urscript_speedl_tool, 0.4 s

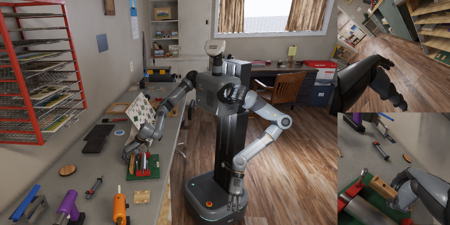R -248 767 1026, 0 100 0, -99 0 -14, 33, tips 17 21 123, 26 71 124, 6 71 124, -15 70 120. L 317 935 867, 0 100 1, 33 0 94, 96, tips 17 13 122, 29 -106 123, 6 -107 125, -18 -107 121. Base. Camera 1568, -2 41 91, 100 4 0

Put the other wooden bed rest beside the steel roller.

speedl(in_tool([-0.041, 0.007, -0.216, -0.02, -0.01, 0.00]), a=5) # right
rq_move(165) # right
set_thumb([0.000, 0.003, 0.002]) # right
set_index([-0.001, -0.002, 0.000]) # right
set_middle([0.000, 0.000, 0.000]) # right
set_ring([0.001, 0.002, 0.003]) # right
speedl(in_tool([0.000, 0.000, 0.000, 0.00, 0.00, 0.00]), a=5) # left
rq_move(0) # left
set_thumb([0.000, 0.000, 0.000]) # left
set_index([0.000, 0.000, 0.000]) # left
set_middle([0.000, 0.000, 0.000]) # left
set_ring([0.000, 0.000, 0.000]) # left
set_base([0.000, 0.000, 0.000])
